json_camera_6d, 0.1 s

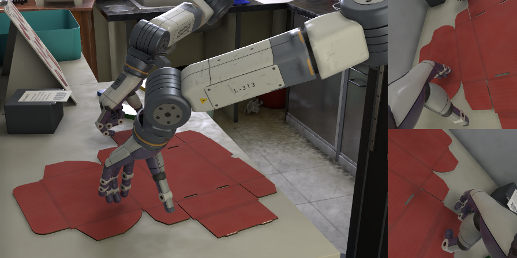R -158 9 1292, 12 89 44, -88 31 -37, 29, tips 16 16 107, 16 77 108, 6 44 74, -10 40 66, -22 39 60. L -86 121 972, 11 94 31, 76 12 -64, 96, tips 15 12 123, 21 -106 124, 3 -105 127, -13 -107 122, -28 -104 102. Base. Camera 1311, 0 -92 -39
{"right": {"position": [-0.158, 0.009, 1.292], "rotation": [0.467, 0.343, -0.815, -0.875, 0.309, -0.372], "gripper": 0.029, "thumb": [0.016, 0.016, 0.107], "index": [0.016, 0.077, 0.108], "middle": [0.006, 0.044, 0.074], "ring": [-0.010, 0.040, 0.066], "little": [-0.022, 0.039, 0.060]}, "left": {"position": [-0.086, 0.121, 0.972], "rotation": [0.646, -0.305, 0.700, 0.755, 0.121, -0.645], "gripper": 0.096, "thumb": [0.015, 0.012, 0.123], "index": [0.021, -0.106, 0.124], "middle": [0.003, -0.105, 0.127], "ring": [-0.013, -0.107, 0.122], "little": [-0.028, -0.104, 0.102]}, "base": [0.000, 0.000, 0.000]}

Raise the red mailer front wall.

{"right": {"position": [-0.122, 0.000, 1.274], "rotation": [0.471, 0.341, -0.813, -0.879, 0.263, -0.399], "gripper": 0.030, "thumb": [0.016, 0.016, 0.107], "index": [0.016, 0.078, 0.107], "middle": [0.006, 0.044, 0.074], "ring": [-0.010, 0.040, 0.065], "little": [-0.021, 0.039, 0.060]}, "left": {"position": [-0.086, 0.108, 0.982], "rotation": [0.680, -0.293, 0.672, 0.725, 0.134, -0.675], "gripper": 0.096, "thumb": [0.015, 0.012, 0.123], "index": [0.021, -0.106, 0.124], "middle": [0.004, -0.105, 0.126], "ring": [-0.013, -0.107, 0.122], "little": [-0.028, -0.104, 0.102]}, "base": [0.000, 0.000, 0.000]}
